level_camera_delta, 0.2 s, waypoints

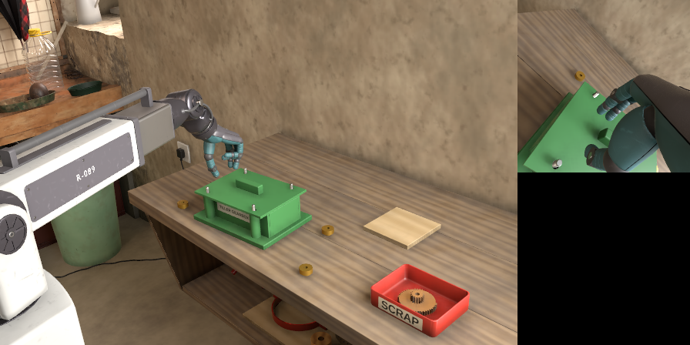R -131 604 1341, 1 100 0, 67 -1 74, 44, tips 15 19 121, 23 78 123, 6 78 123, -9 31 75, -18 31 67. Base. Camera 743, -3 42 91, 100 7 0

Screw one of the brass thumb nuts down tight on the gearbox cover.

R450511523500501501498t500500500i500499500m500498500r500500501l501501502 B500500500
